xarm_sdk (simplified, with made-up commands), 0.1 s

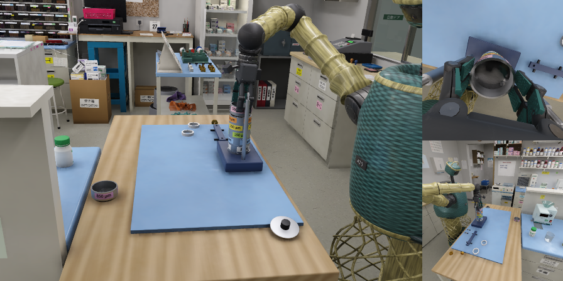R 526 -254 223, 7 0 -100, -3 -100 0, 75. Base. Camera 847 945 581, -17 -91 -37, -99 17 4
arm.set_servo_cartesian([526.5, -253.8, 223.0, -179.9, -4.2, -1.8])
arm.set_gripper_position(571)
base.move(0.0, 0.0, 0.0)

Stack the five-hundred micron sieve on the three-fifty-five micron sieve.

arm.set_servo_cartesian([523.5, -254.0, 221.7, -179.9, -4.2, -1.8])
arm.set_gripper_position(506)
base.move(-0.1, 0.0, 0.0)
